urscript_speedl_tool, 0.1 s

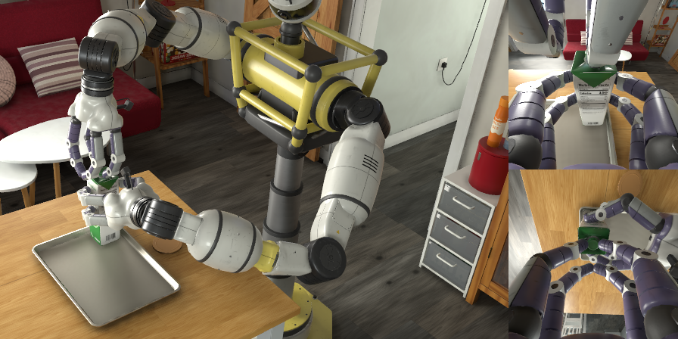R -367 1023 1588, -7 99 -8, 69 -1 -72, 20, tips 31 -22 234, 29 24 234, -29 11 229, -29 -9 229. L -344 1120 1604, -58 34 74, 78 0 62, 61, tips 29 43 234, 29 -44 234, -29 -44 234, -29 44 234. Camera 2185, 4 53 85, 100 -8 0

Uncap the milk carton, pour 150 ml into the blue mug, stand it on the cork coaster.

speedl(in_tool([-0.006, 0.027, 0.000, -0.10, -0.01, -0.85]), a=5) # right
rq_move(248) # right
set_thumb([0.000, 0.000, 0.000]) # right
set_index([0.000, 0.000, 0.000]) # right
set_middle([0.000, 0.000, 0.000]) # right
set_ring([0.000, 0.000, 0.000]) # right
speedl(in_tool([0.000, 0.000, -0.001, 0.00, 0.00, 0.00]), a=5) # left
rq_move(196) # left
set_thumb([0.000, 0.000, 0.000]) # left
set_index([0.000, 0.000, 0.000]) # left
set_middle([0.000, 0.000, 0.000]) # left
set_ring([0.000, 0.000, 0.000]) # left
